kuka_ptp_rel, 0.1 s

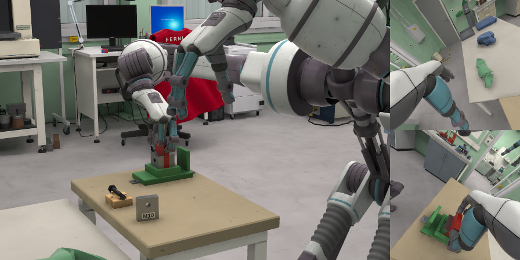R joints -21 94 64 125 117 -64 -37, 542 -322 80, 0 -1 -100, 31 95 0, 26, tips 24 26 137, 25 90 136, 8 56 79. L joints 133 32 -64 87 65 -98 48, 860 109 319, 0 0 -100, -100 0 0, 119, tips 22 14 152, 30 -130 154, 6 -130 154. Torso joints 287. Camera 1656 807 524, -72 -65 -24, -67 74 0

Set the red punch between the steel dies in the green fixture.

R: PTP_REL {A1 -0.06, A2 0.00, A3 -0.09, A4 -0.04, A5 -0.04, A6 0.09, A7 -0.10}
R: GRIP(11.4)
R: SET_thumb({thumb_x -0.4, thumb_y -4.6, thumb_z 0.8})
R: SET_index({index_x -0.8, index_y 4.1, index_z 2.1})
